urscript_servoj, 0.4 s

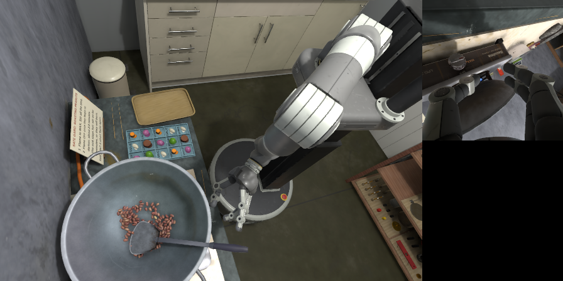R joints -45 81 -2 128 35 -114 -18, 411 338 134, 62 65 -43, -44 75 50, 52, tips 0 -39 176, 30 30 178, 0 36 178, -30 110 168. Torso joints 956. Base. Camera 615 505 950, -21 -47 -86, -98 11 18
servoj([-0.7815, 1.4054, -0.0391, 2.2309, 0.6101, -1.9918, -0.3120])
rq_move(167)
set_thumb([0.000, -0.039, 0.176])
set_index([0.030, 0.030, 0.178])
set_middle([0.000, 0.036, 0.178])
set_ring([-0.030, 0.110, 0.168])
set_torso([0.956])
set_base([0.000, 0.000, 0.0000])

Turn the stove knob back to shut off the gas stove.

servoj([-1.0328, 1.4424, 0.0648, 2.0593, 1.2455, -1.6483, -1.0379])
rq_move(168)
set_thumb([0.000, -0.040, 0.176])
set_index([0.030, 0.031, 0.178])
set_middle([0.000, 0.037, 0.178])
set_ring([-0.030, 0.113, 0.166])
set_torso([0.953])
